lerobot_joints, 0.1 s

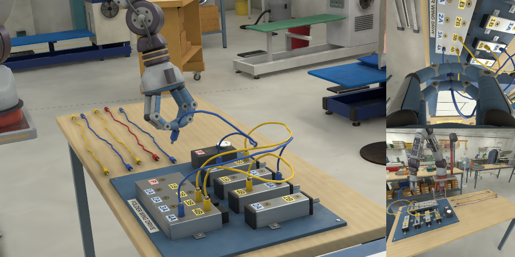R joints 43 28 119 -19 20 -37, 550 -383 234, 10 -24 -97, 98 20 5, 0, tips 18 -4 131, 18 4 132, -18 7 130, -18 -7 130. Torso joints 567. Base. Camera 151 -1615 661, 32 89 -31, 93 -36 -7
{"j1.pos": 42.8, "j2.pos": 28.5, "j3.pos": 118.8, "j4.pos": -18.7, "j5.pos": 19.8, "j6.pos": -37.1, "grip.pos": 0, "thumb_x.pos": 18.4, "thumb_y.pos": -4.2, "thumb_z.pos": 131.2, "index_x.pos": 18.4, "index_y.pos": 4.4, "index_z.pos": 131.9, "middle_x.pos": -18.4, "middle_y.pos": 7.2, "middle_z.pos": 129.7, "ring_x.pos": -18.4, "ring_y.pos": -7.2, "ring_z.pos": 129.9, "t1.pos": 567.0, "forward.pos": 0.0, "left.pos": 0.0, "turn_left.pos": 0.0}

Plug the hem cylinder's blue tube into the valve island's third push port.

{"j1.pos": 42.4, "j2.pos": 29.6, "j3.pos": 122.1, "j4.pos": -36.7, "j5.pos": 14.3, "j6.pos": -19.6, "grip.pos": 0, "thumb_x.pos": 18.4, "thumb_y.pos": 20.1, "thumb_z.pos": 106.8, "index_x.pos": 18.4, "index_y.pos": -32.6, "index_z.pos": 92.9, "middle_x.pos": -18.4, "middle_y.pos": -26.6, "middle_z.pos": 97.7, "ring_x.pos": -18.4, "ring_y.pos": 26.7, "ring_z.pos": 97.7, "t1.pos": 567.0, "forward.pos": 0.0, "left.pos": 0.1, "turn_left.pos": 0.0}
